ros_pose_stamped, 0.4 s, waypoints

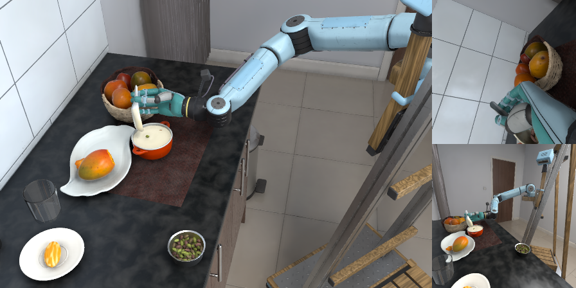R 632 618 166, 14 96 26, 96 -7 -28, 9, tips 15 31 125, 21 56 126, 4 55 125, -12 56 121, -28 51 109. Camera -404 992 953, 63 -39 -67, -53 -85 -1
pose: {position: {x: 0.6316, y: 0.6183, z: 0.1660}, orientation: {x: -0.516, y: -0.325, z: -0.518, w: 0.600}}
gripper: {position: 0.0092}
thumb: {thumb_x: 0.0149, thumb_y: 0.0315, thumb_z: 0.1250}
index: {index_x: 0.0210, index_y: 0.0560, index_z: 0.1262}
middle: {middle_x: 0.0045, middle_y: 0.0553, middle_z: 0.1254}
ring: {ring_x: -0.0121, ring_y: 0.0560, ring_z: 0.1211}
little: {little_x: -0.0275, little_y: 0.0506, little_z: 0.1090}

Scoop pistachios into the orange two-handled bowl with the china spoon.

pose: {position: {x: 0.6312, y: 0.5907, z: 0.1556}, orientation: {x: -0.490, y: -0.190, z: -0.593, w: 0.610}}
gripper: {position: 0.0000}
thumb: {thumb_x: 0.0154, thumb_y: 0.0452, thumb_z: 0.1211}
index: {index_x: 0.0201, index_y: 0.0479, index_z: 0.1230}
middle: {middle_x: 0.0046, middle_y: 0.0540, middle_z: 0.1250}
ring: {ring_x: -0.0121, ring_y: 0.0548, ring_z: 0.1201}
little: {little_x: -0.0267, little_y: 0.0506, little_z: 0.1089}
